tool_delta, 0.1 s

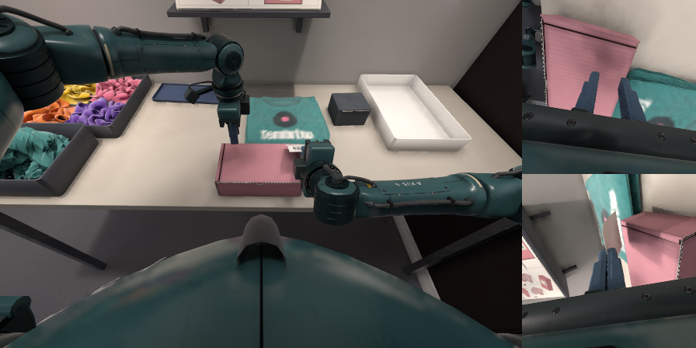R 110 374 362, -2 41 91, 0 91 -41, 0. L -72 392 441, 0 100 1, -1 -1 100, 28. Base. Head 0 52. Camera 529, 0 79 62, 100 0 0

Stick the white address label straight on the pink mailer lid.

R454511494500501500499 L500500500 B500500500 E500500
